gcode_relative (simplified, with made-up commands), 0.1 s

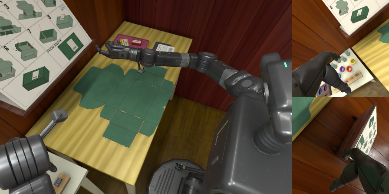R 682 -323 274, 86 -50 -1, 50 86 7, 96, tips 15 -12 123, 24 105 124, 6 106 125, -10 40 66, -22 39 60. L 544 265 349, 0 0 -100, -100 0 0, 96, tips 15 12 123, 23 -106 124, 6 -106 125, -10 -40 66, -21 -39 60. Base. Camera 227 277 852, 21 -54 -81, -91 -41 4

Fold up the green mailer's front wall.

T1 G91 G1 X-3.5 Y-21.0 Z-5.0 A9.5 B4.2 C-4.9 S96.0
